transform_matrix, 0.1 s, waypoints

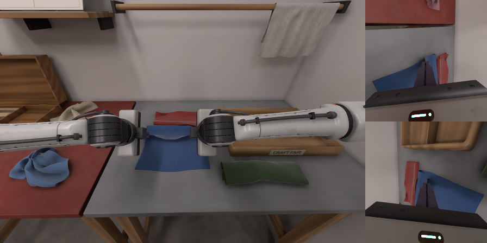R 574 -56 38, 72 8 -69, -69 0 -72, 2. L 572 144 36, 72 -7 -69, 70 0 72, 2. Base. Camera 157 0 413, 80 0 -60, 0 -100 0
right matrix: 0.060 -0.693 0.718 0.574 -0.997 -0.003 0.080 -0.056 -0.053 -0.721 -0.691 0.038; gripper: 0.002
left matrix: 0.045 0.695 0.718 0.572 0.998 0.004 -0.066 0.144 -0.049 0.719 -0.693 0.036; gripper: 0.002
base: 0.000 0.000 0.000

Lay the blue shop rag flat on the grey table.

right matrix: 0.061 -0.681 0.730 0.566 -0.997 -0.003 0.080 -0.056 -0.052 -0.733 -0.679 0.025; gripper: 0.003
left matrix: 0.046 0.682 0.730 0.566 0.998 0.004 -0.066 0.144 -0.048 0.731 -0.681 0.023; gripper: 0.003
